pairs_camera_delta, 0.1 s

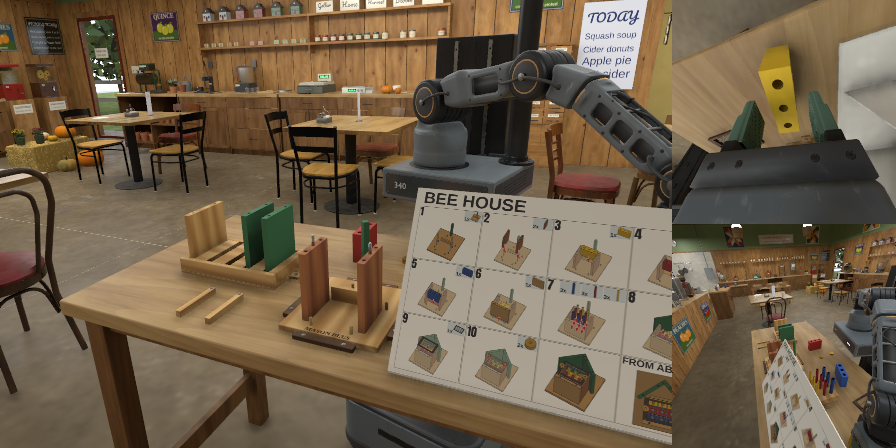R 554 112 785, 3 94 33, -53 29 -80, 56. Base. Camera 468, -3 -94 -33

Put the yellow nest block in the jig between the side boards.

position x=+0 y=+11 z=+4 | base forward=+0 left=+0 turn_left=+0.0
